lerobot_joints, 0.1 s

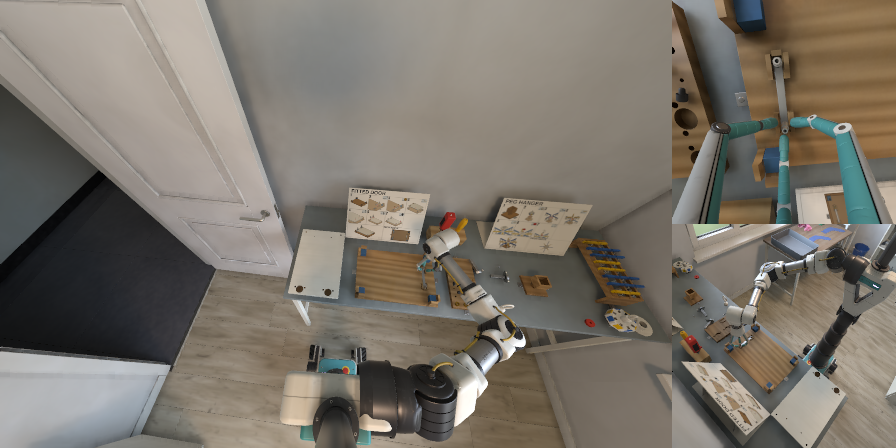R joints 41 57 -49 94 65 -89 -22, 551 -433 886, 0 0 -100, 64 77 0, 24, tips 0 -19 200, 16 9 200, -15 9 199. Torso joints 468. Base. Camera 50 -7 1983, 57 4 -82, 6 -100 -1
{"j1.pos": 41.4, "j2.pos": 56.7, "j3.pos": -49.0, "j4.pos": 94.1, "j5.pos": 65.1, "j6.pos": -89.3, "j7.pos": -22.3, "grip.pos": 14, "thumb_x.pos": 0.0, "thumb_y.pos": -18.7, "thumb_z.pos": 199.9, "index_x.pos": 15.9, "index_y.pos": 9.2, "index_z.pos": 199.5, "middle_x.pos": -15.4, "middle_y.pos": 9.3, "middle_z.pos": 199.5, "t1.pos": 468.3, "forward.pos": 0.0, "left.pos": 0.0, "turn_left.pos": 0.0}

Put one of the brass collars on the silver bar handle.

{"j1.pos": 41.8, "j2.pos": 57.0, "j3.pos": -48.7, "j4.pos": 94.6, "j5.pos": 65.4, "j6.pos": -89.9, "j7.pos": -22.1, "grip.pos": 14, "thumb_x.pos": 0.0, "thumb_y.pos": -19.7, "thumb_z.pos": 199.9, "index_x.pos": 16.9, "index_y.pos": 9.2, "index_z.pos": 199.6, "middle_x.pos": -15.6, "middle_y.pos": 9.5, "middle_z.pos": 199.5, "t1.pos": 468.3, "forward.pos": -0.1, "left.pos": -0.1, "turn_left.pos": 0.0}
